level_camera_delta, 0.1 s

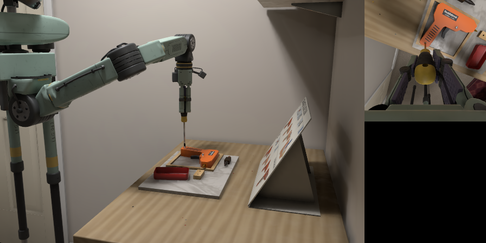R 8 239 1414, 0 100 0, 10 0 -100, 30. Camera 449, 0 21 98, 100 0 0

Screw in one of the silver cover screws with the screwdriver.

R500502501500559500470
